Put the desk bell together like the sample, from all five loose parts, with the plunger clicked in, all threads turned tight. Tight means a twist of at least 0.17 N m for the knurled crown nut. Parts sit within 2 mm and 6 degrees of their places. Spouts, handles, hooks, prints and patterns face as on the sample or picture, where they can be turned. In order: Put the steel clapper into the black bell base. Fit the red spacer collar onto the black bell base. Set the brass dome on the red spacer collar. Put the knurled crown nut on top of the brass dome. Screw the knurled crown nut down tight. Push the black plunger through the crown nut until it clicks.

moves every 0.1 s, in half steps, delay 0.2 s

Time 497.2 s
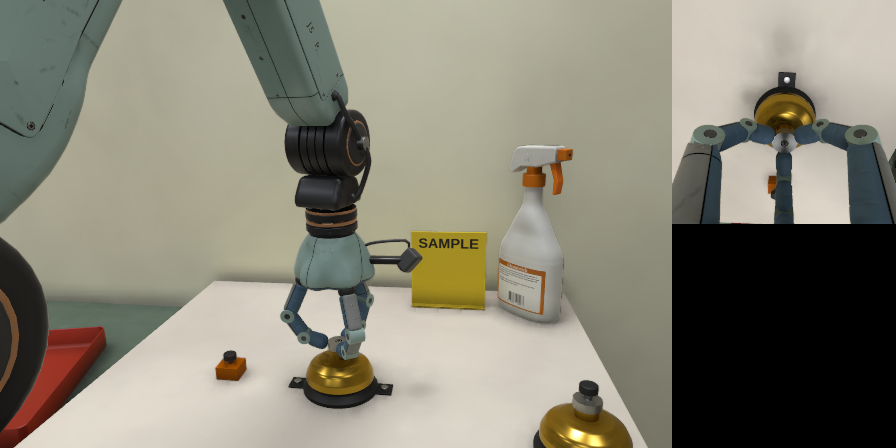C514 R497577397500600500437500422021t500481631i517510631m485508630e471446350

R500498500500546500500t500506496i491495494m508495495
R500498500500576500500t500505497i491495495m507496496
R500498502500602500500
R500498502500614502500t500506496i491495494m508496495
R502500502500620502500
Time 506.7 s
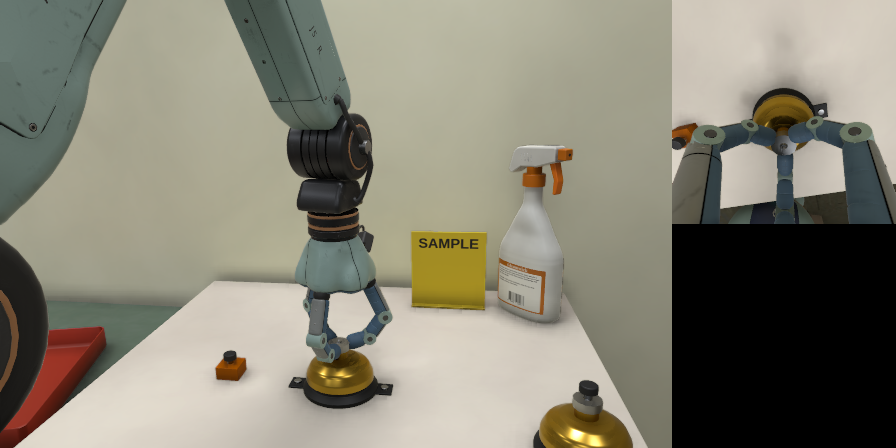C514 R497578397500600500555500416019t500482631i517504631m486510631e471446350

R498498498500544500500
R498498500502546500500t500508495i484502492m508486491
R498498500502532500500
R498498498500524500500t500507495i483504492
R498498500500522500500i483505492m507486491
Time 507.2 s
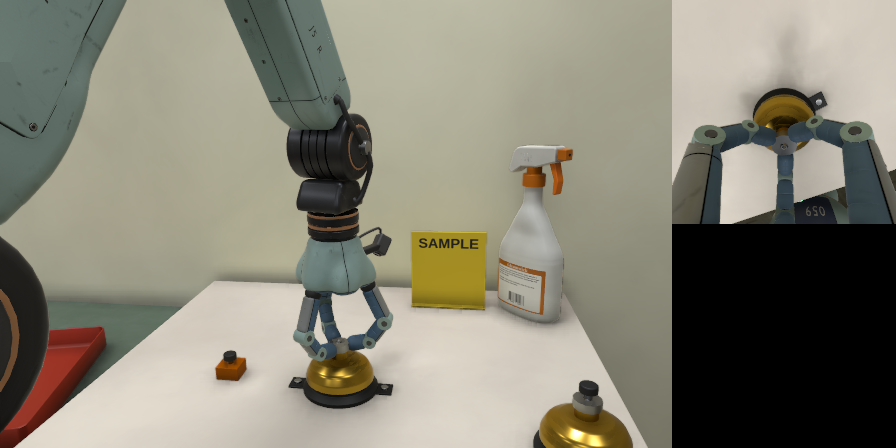C514 R497578397500600500527500404019t500482631i518503631m486510631e471446350

R500500500500500500500i483506492
Rm507485491
hold
hold
Ri484506493
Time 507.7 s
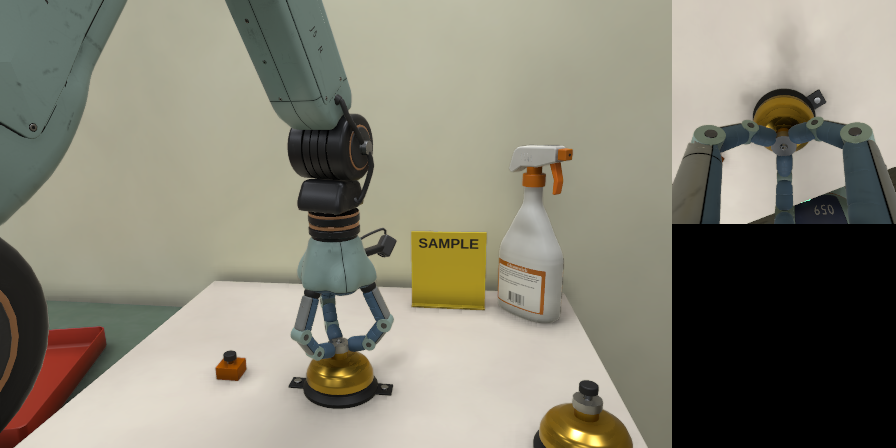C514 R498578397500600500524500403020t500482631i517505631m484510631e471446350

Rt500506496i486503493m509489492
R498498498t500503498i494500497m504495497
R498496498t500499500i501500500m500500501
R498488500500500498500t500497500i502502500m498501500
R498480500t500496500i503503500m496501500
R486470502t500492501i505507500m492503500
R470468508t500499501i500504501m498500501
R446478518i498503501m501499501
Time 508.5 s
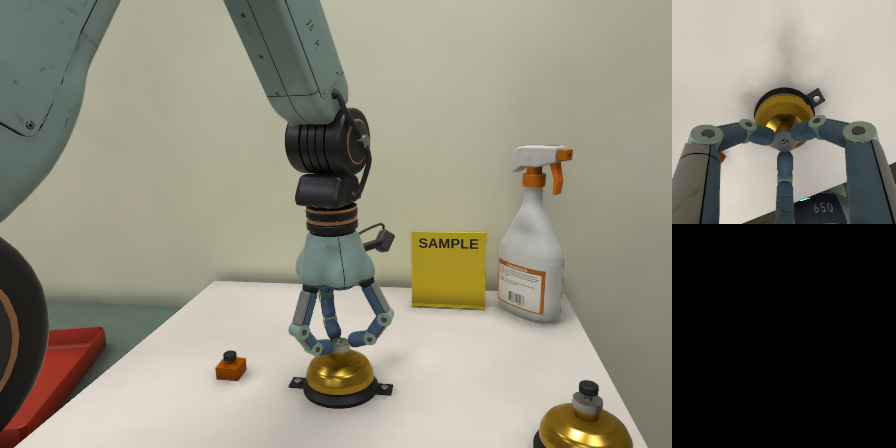C514 R497574397500600500524500403026t500479631i520506631m482511631e469444348

R420492524
R406506528t500502501
R400514530
R408518526500500502500
R420520524i499501501
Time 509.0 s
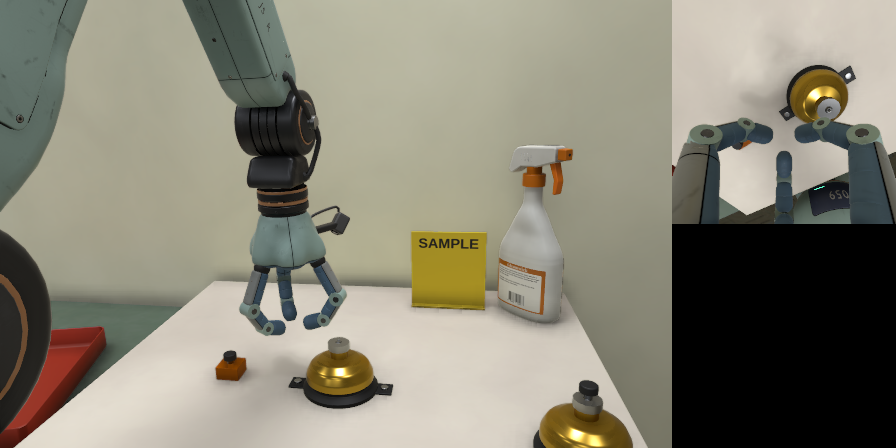C514 R478572403501600500524500403027t500479632i519510632m482511633e461443349

R440520518
R464518510
R482514504
R492510502
R498506502
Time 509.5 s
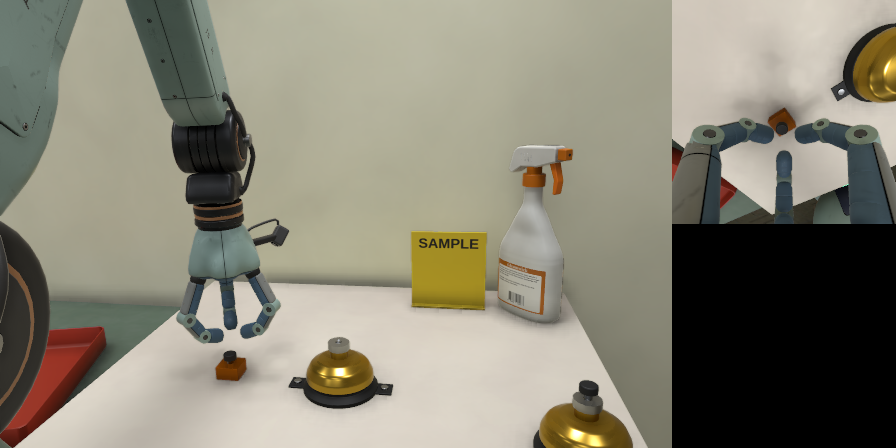C514 R462577407501600500524499403026t500479633i518511633m482511633e457445355

hold
hold
hold
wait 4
R500502498
hold
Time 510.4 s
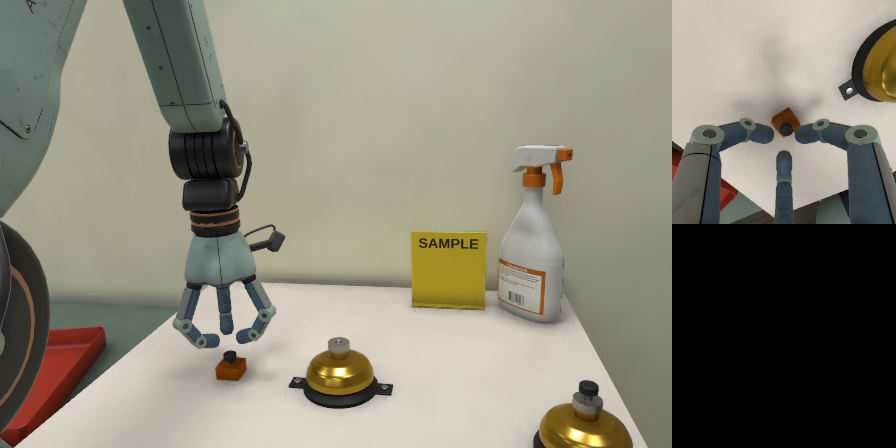C514 R461578408500600500524500403026t500479633i518511633m482511633e457446355

hold
R502510498
R502520494
R502526494
R500526498i499499500
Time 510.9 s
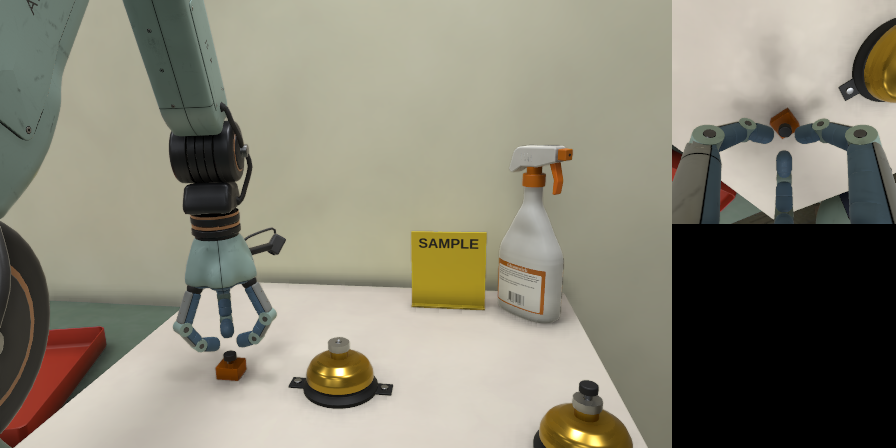C514 R461580407500600500524500403026t500479633i518511633m482511633e458446357

R500522498t500503498i495497497m504497498
R500516500t500505500i496497500m504498500
R500508500i496497500m504498500
R500504500t500503501i497498501m503498501
Rt500504500i496498500m504498500
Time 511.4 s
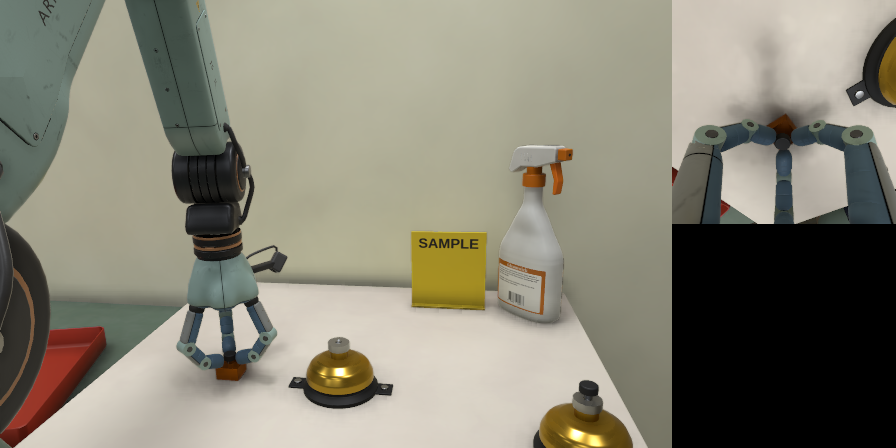C514 R461585406500600500524500403018t500483633i514508632m485509632e458449360

Rt500500499i499499499m501499499
Rt500504497i494497496m505497496
Rt500507495i490494492m509495493
Rt500509494i488493491m511494492
R500490500t500509495m511494493
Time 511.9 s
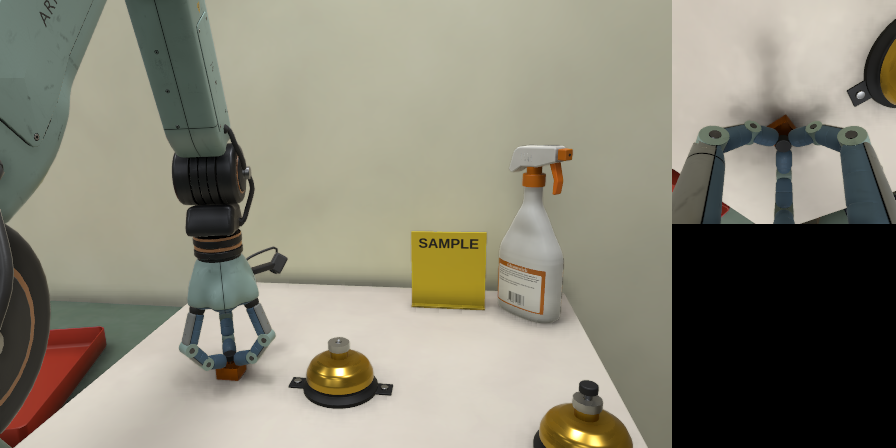C514 R461585406500600500524500403012t500485632i511507632m488507631e458449360

R500478500i489493493m510494494
R506466498
R516458494
R542452488
R572450480t500508495i490494492m509495493
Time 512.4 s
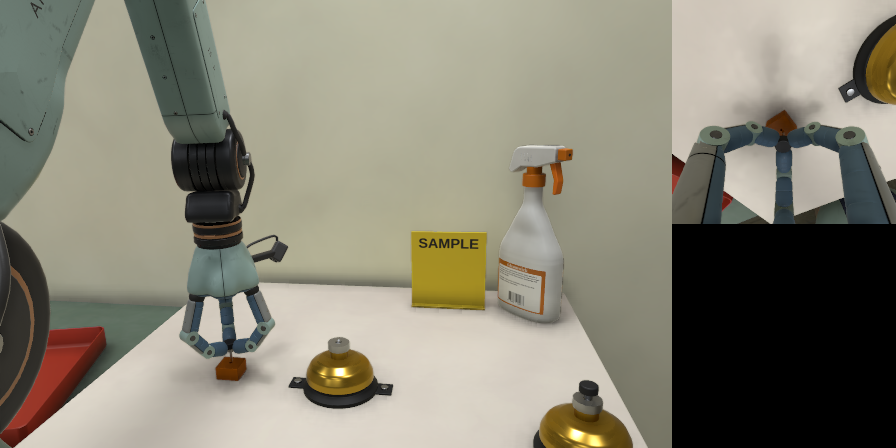C514 R463579406500600500524500403011t500486632i511507632m489507631e458445355

R594454474t500507495i491494493m508495494
R600464472m509495494
R598472474t500509495i489493492m510494493
R588480478t500510494i488492491m511493492
R568490482i487492489m512493491
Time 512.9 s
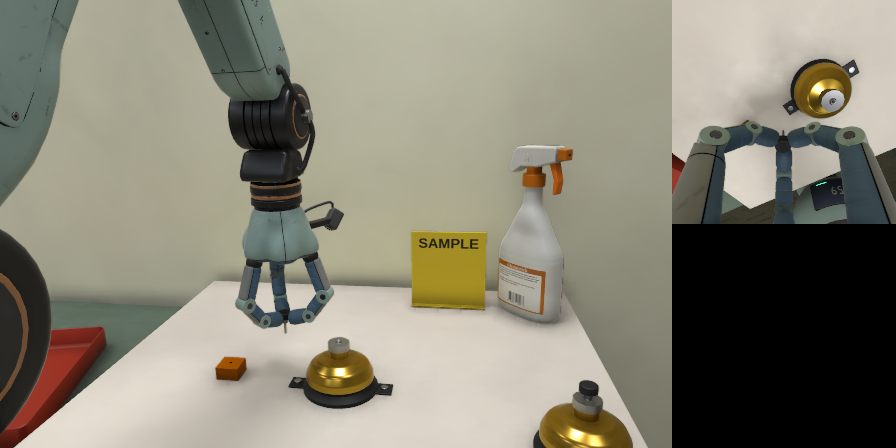C514 R486568399500600500524500403011t500486632i511507632m489507631e464441345

R546500488i488492490
R524506494t500507496i492494494m507495495
R508506498t500506496
R502504500
Rm507496495
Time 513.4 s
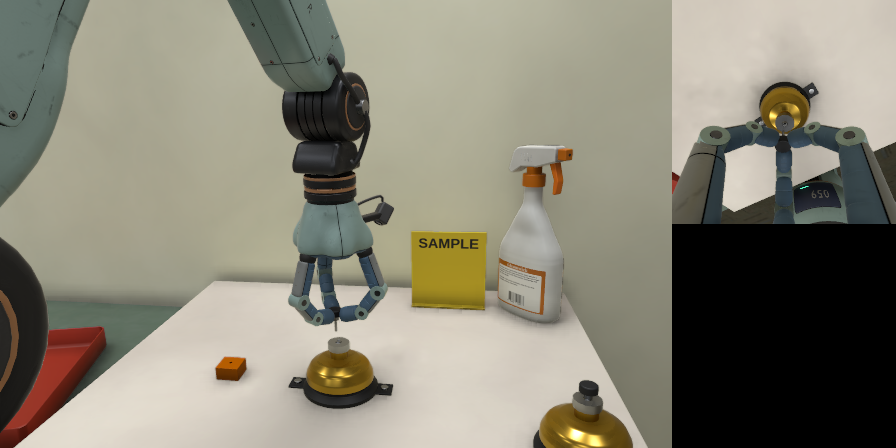C514 R497567397500600500524500403011t500486632i511506632m489506631e467442344

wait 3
R500502500
R500506500
R502510500
R502512500
R502510500
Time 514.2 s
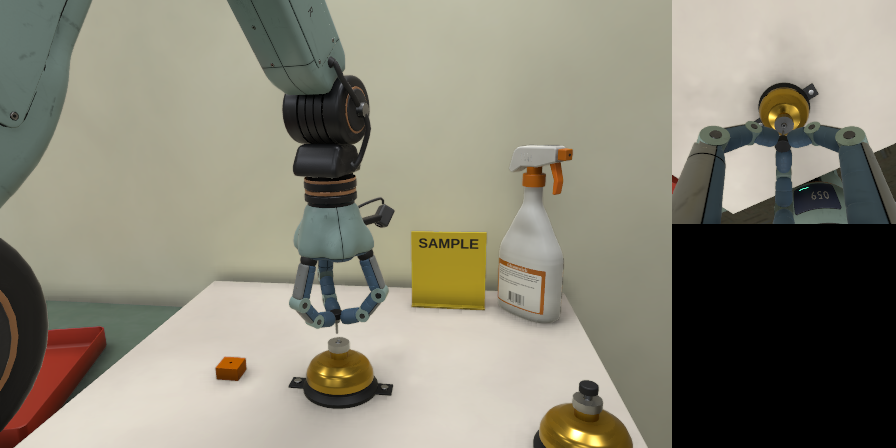C514 R497568397500600500524500403011t500485632i511506632m489506631e468442345

R500510500
R500510498
R500510498
R500508500
R500500500t500508495i491493493m509495495
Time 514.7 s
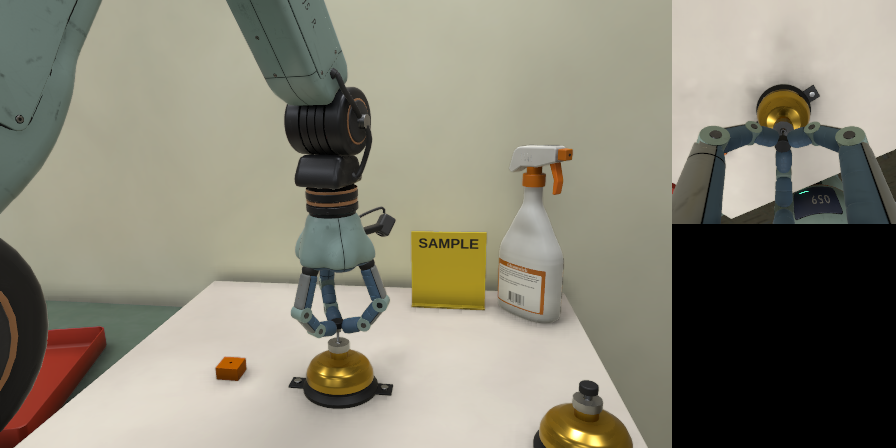C514 R497571396500600500524500403011t500485632i511506632m489506631e469443346

Rt500510494i489491491m511493493
hold
hold
hold
hold
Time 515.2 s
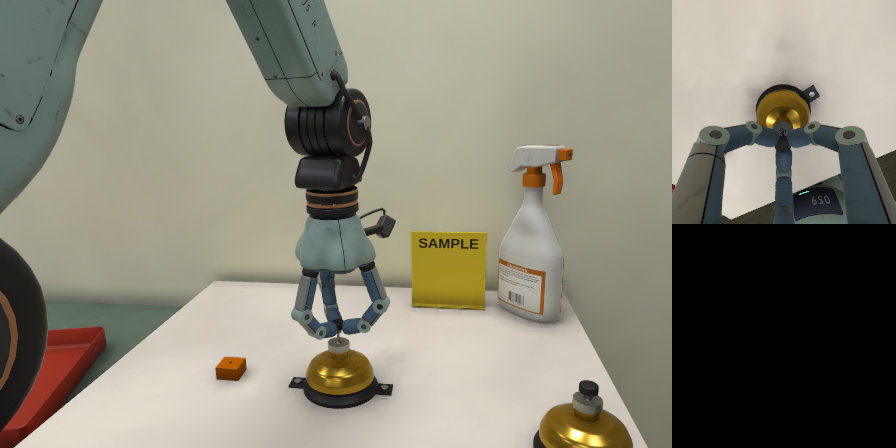C514 R497571396500600500524500403010t500485632i511506631m489506631e469443346

Ri489492491m510494493
R500504500t500508495i491493493m507495495
R500508500
R500512500m508495495
R500514500t500510494i489492491m510494493
R500514500t500511493i487491490m512493492
R500512500t500512492i486490488m513492490
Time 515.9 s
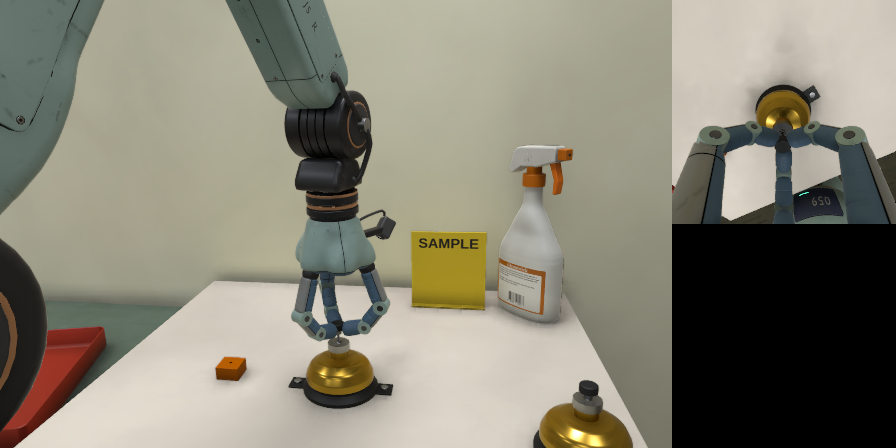C514 R497572396500600500524500403011t500485632i511506631m489506631e469444347

R500516498
R500518498t500512492
R500518500t500513492i485490488m514491490
R500522500t500515491i482490485m517490486
R500522498t500516490i480489484m519489485
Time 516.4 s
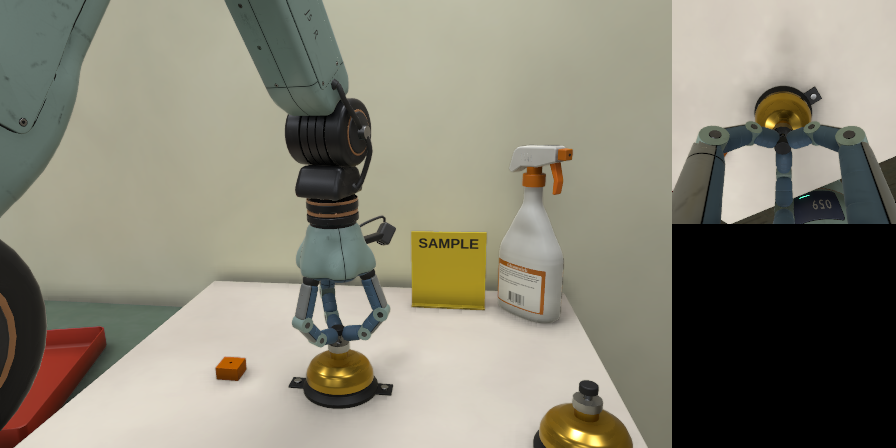C514 R498574396500600500524500403010t500486630i511506630m489506629e470444348

Ri480489483m519489484
Rt500516490
Ri479488483
Ri480489484m519489485
R500512498t500508496i490494494m510494494
R500510498t500499500i499500500m501500500
R500506498t500498500i501501500m499501500
R500500498t500496500i503502500m497502500
R500486500t500488502i511507501m489506501
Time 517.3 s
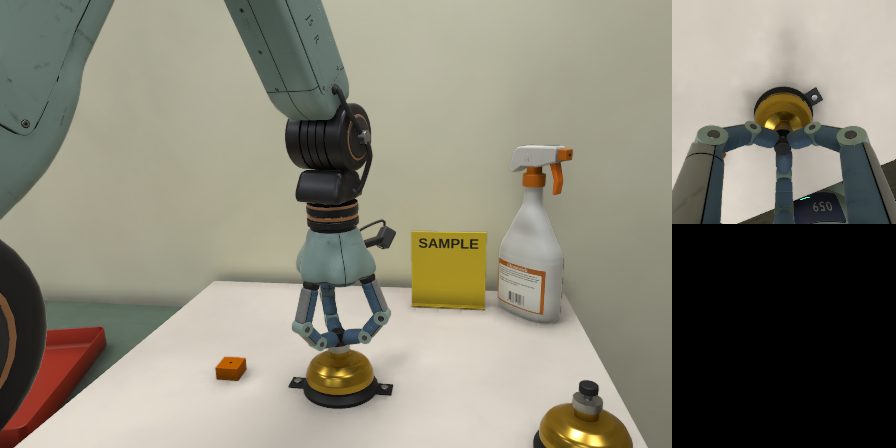C514 R498575396500600500524500403013t500484630i512507630m488507629e470445349

R500468500t500486503i514508502m486508502
R500450500t500490502i510506502m490506503
R500440500t500497501i505503502
R498440500t500501500
R498446500
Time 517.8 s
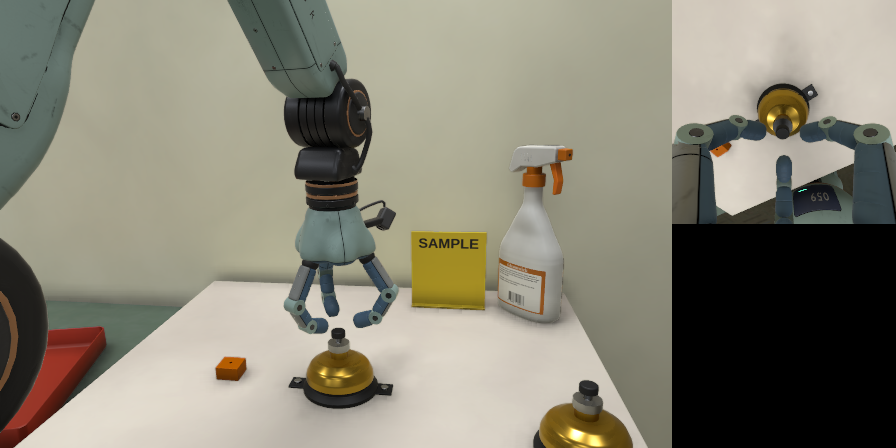C514 R498565396500600500524500403041t500470633i524514632m476514632e467441343

R500458500
R502474500
R500486500
hold
R500500500
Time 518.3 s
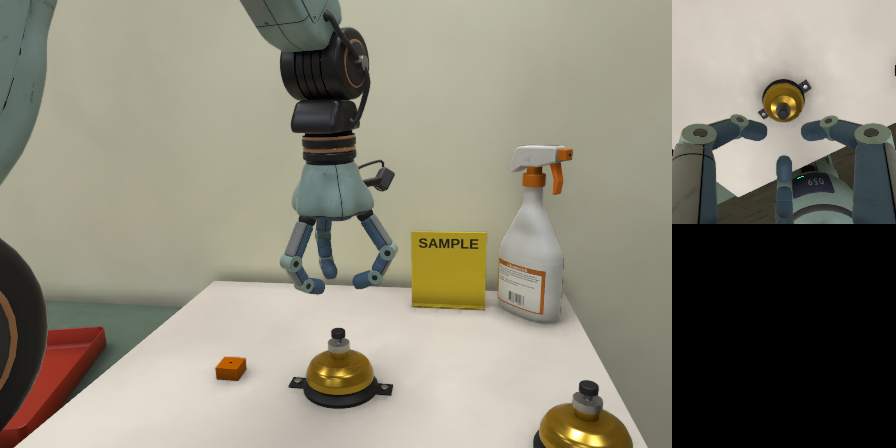C514 R497555396500600500524500403041t500472633i525514632m476514632e464438338

hold
hold
hold
hold
hold
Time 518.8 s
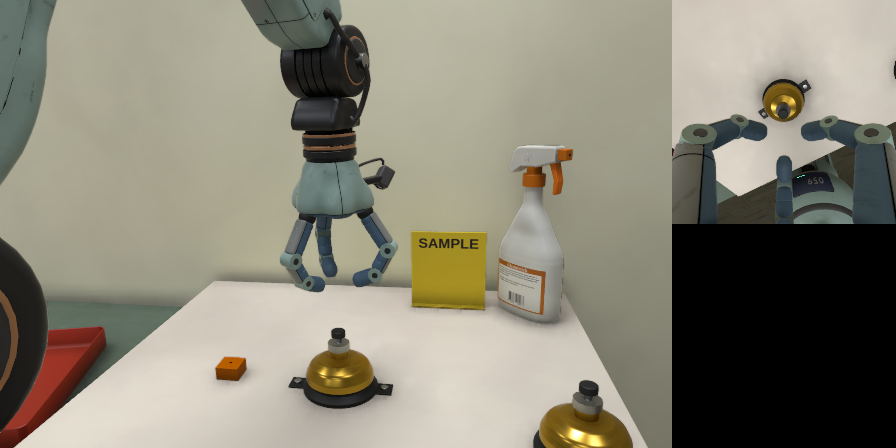C514 R497555396500600500524500403041t500472633i525514632m476514632e464438338

hold
hold
hold
hold
hold
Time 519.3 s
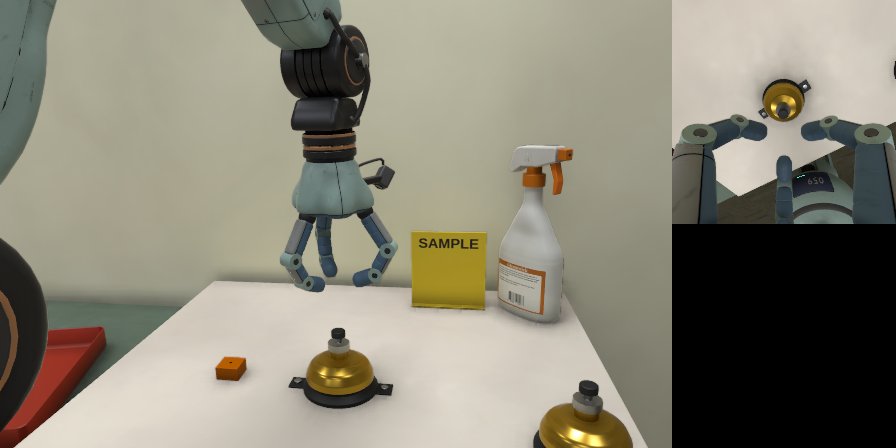C514 R497555396500600500524500403041t500472633i525514632m476514632e464438338

done
